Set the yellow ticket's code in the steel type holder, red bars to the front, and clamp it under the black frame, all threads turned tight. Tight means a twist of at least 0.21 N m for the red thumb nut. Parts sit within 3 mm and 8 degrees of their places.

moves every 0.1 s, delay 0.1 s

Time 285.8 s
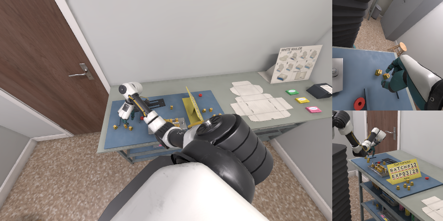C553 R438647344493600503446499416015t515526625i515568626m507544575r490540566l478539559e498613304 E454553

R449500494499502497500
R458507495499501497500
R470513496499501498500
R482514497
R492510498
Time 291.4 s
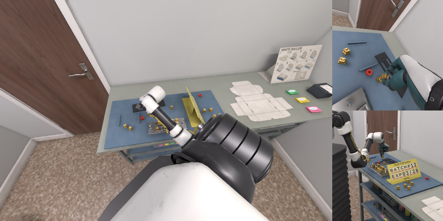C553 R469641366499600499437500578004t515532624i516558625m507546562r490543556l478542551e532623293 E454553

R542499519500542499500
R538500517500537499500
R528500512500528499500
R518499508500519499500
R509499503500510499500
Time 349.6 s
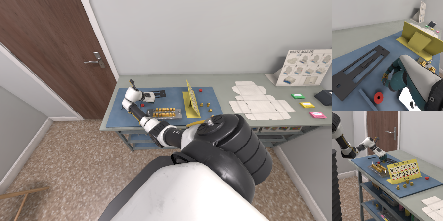C553 R467653396486594531591500542004t515532624i516558625m506544568r491540560l479540554e496612303 E454553

R514481477500466500500
R515488475500462500500m500500497r499501498
R516494474501459500500
R515496474501459501500t502512497m500501498r499501499l500501499
R514497475501460500500
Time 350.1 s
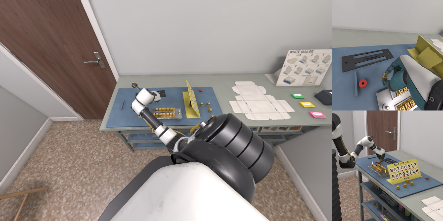C553 R473645386471594519556500583004t515532624i516558625m506544564r490541557l479541552e518623293 E454553

R513498477500464500500
R510498481500470500500r500502499
R507498485500477500500
R503499491500486500500
R501502495499493500500
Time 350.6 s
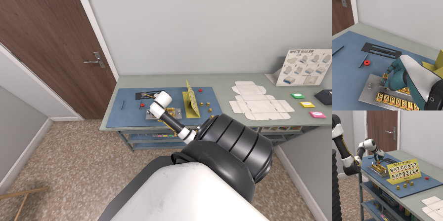C553 R478645375465594502504500600004t515532624i516558625m506545563r490543556l478542551e545622291 E454553

R500504498
R500506499
R500504500500500500500
hold
hold
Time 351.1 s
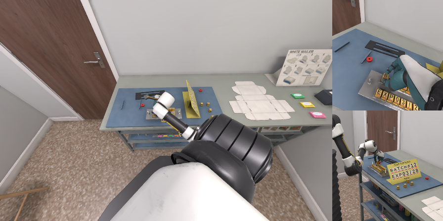C553 R479647374465594498497501600004t515532624i516558625m506545563r490543556l478542551e549621291 E454553

hold
hold
hold
R498499500
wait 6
R499500499501502500500
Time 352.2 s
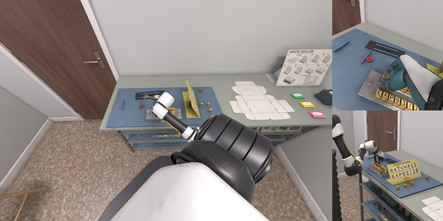C553 R479648374465594499497500600004t515532624i516558625m506545563r490543556l478542551e549621291 E454553

R499502499501503499500
R499505499501503499500
R500507500501502499500
R500507499
R500507499
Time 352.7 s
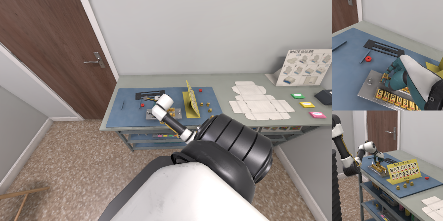C553 R479650375466594501501499600004t515532624i516558625m506545563r490543556l478542551e547622289 E454553

R499505499
R499503500
R499501499
hold
hold
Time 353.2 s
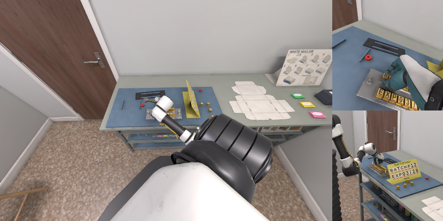C553 R479653375466594501501499600004t515532624i516558625m506545563r490543556l478542551e546622288 E454553

hold
R499500500
R499501500t501509497i501492497
R499501499t500503499i500497499
R499500499t500499500i500501500
R500500499t500497500i500503500
R500498499t500495500i500505500
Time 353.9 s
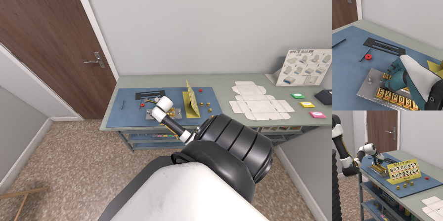C553 R479654375466594501501499600006t515531624i516559625m506545563r490543556l478542551e546623288 E454553

R500494499t500494500i499508500m500498503r500498504l500498504
R499488499t500497500i499506500m500499503r500499504l500499503
R499482500m500499508r500498507l501498506
R499478500m500500505
R499480500r500500504l500500503
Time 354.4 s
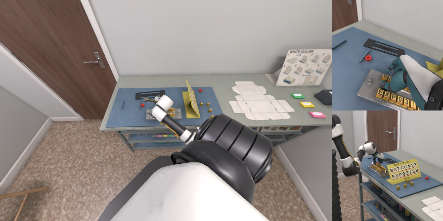C553 R479650374466594501501499600015t515526624i515567625m507544567r490541560l478540555e546622289 E454553

R499485499m500500502r500500502l500500502
Rm500500502r500500502l500500502
Rm500500502
Rm500500502
Rm500500502r500500501
Rm500500502
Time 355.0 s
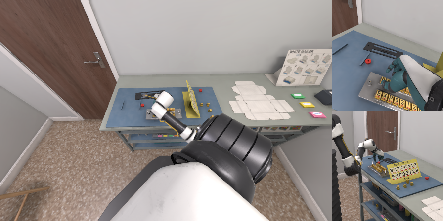C553 R479645375466594501501499600015t515526624i515568625m507543572r490541565l478539559e547621291 E454553

Rt500499501i500502501
Rt499491502i499511502
Rt499478502i499524502
Rt500471500i500529499
Rt501471497i501526496
hold
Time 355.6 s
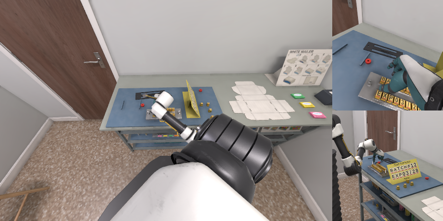C553 R479645375466594501501499600045t514507626i514590627m507543574r490541566l478539559e547621291 E454553

hold
hold
hold
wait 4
R498498506t500504501i500496501
R495498514500499499500t500515501i500483499
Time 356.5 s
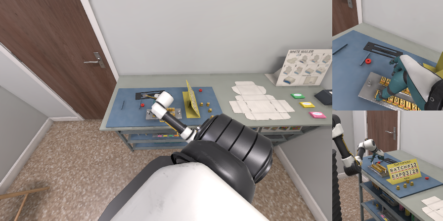C553 R479645375466594501501499600071t515488623i515605624m507543574r490541566l478539559e547621291 E454553

R491498529500497497500t500516500i500483498
R487499543501496495500t500513496i500486492
R483500558502495493500t500509491i501487484
R480502565502495492500t500511484i501489486
R481507562502495493500t500510486i501490491
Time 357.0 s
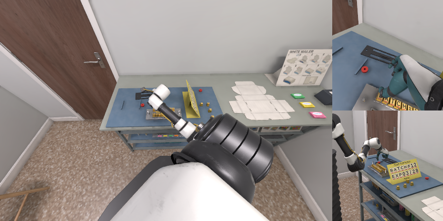C553 R475645387470595500497499600043t515506622i515585619m507543574r490541566l478539559e537619303 E454553

R483512554502495494500t501511491i501491498
R486518546502496494500t501510497i501488500
R489522538502497495500t502511499i501495500
R491526530502498496500t501509499i501495500
R494522519
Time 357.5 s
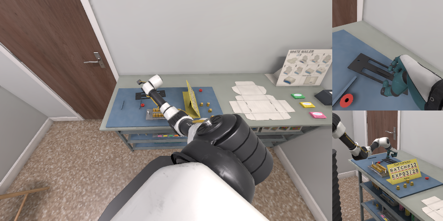C553 R468652416482598500488498599016t517524607i517566608m507543574r490541566l478539559e515608318 E454553

R496515509502499499500t499495499i500497499
R499507502t499497499i500495498m500500498r500500498l501500499
R500502499t500501500i500499500m499500500r500499500l501500500
R500499499t501503501i500501501
Rt501504501r500500501l500500501
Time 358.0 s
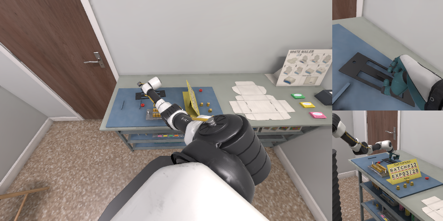C553 R466660421484599501486497599012t517525606i518562607m507543573r490541565l479539559e508602322 E454553

Rt500501500i500499500
Rt500502500i499500500
hold
Ri500501500
hold
R501497497
hold
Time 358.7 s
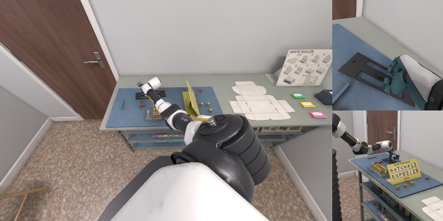C553 R466660422484599501487496599008t517531607i518564608m506543574r490540566l479539560e507602322 E454553

hold
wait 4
R501499499
R501501499500500499500
R501504499
R500506498
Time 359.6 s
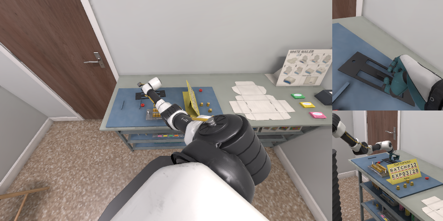C553 R467661421484599501487497599008t517531607i518564608m506543574r490540566l479539560e508602322 E454553

R500507498
R500507498
R500505498
R500504498
hold
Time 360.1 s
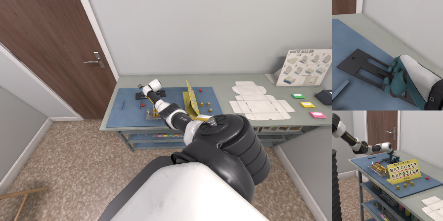C553 R467665421484599501486497599008t517531607i518564608m506543574r490540566l479539560e506601323 E454553

hold
hold
Rt500504500i500495500
hold
Ri500495500
R500499499i501495500
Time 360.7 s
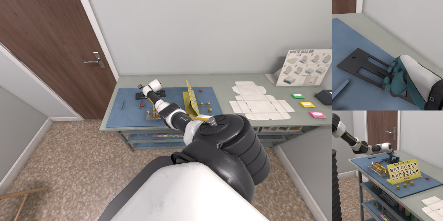C553 R467665422484599501487497599005t517532606i518562608m506543574r490540566l479539560e506601323 E454553

Rt500501501i500500499
Rt500498500i500499499
Rt500501499i500497498m500501499r500500499l500500499
Rt500503498i501493497m501500497r500500497l500500497
Rt500505498l501500497
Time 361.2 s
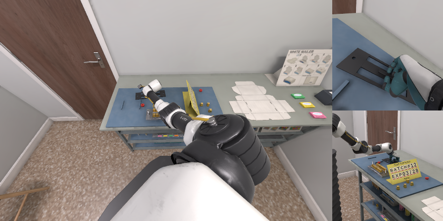C553 R467665422484599501487497599002t518534605i518559608m506543573r490540566l479539559e506601323 E454553

Rt501505498i501493497m500500497r500500497
Rt501506498m500500497r500500497l501501498
Rm500500497l500500498
Rm500500497r500500497l500500498
Rm500500497r500500497l500500498
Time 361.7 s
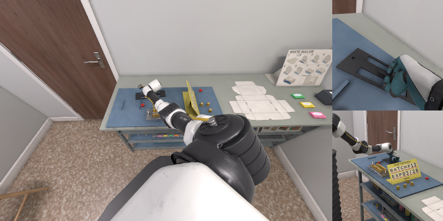C553 R467665422484599501487497599001t518535606i518558608m507543568r490540561l479540555e506601323 E454553

hold
Rm500500497r500501497l500501498
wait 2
R500498498m500501499r499501499l500501499
R500497498
R500495498
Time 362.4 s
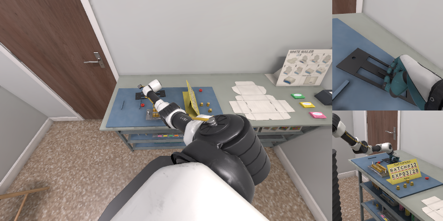C553 R467665422484599501487497599001t518535606i518558608m507544564r490541557l478541552e506601323 E454553

R500492498m500501499r500501499l500501499
R500488499
R500485499
R500484498
R501483497
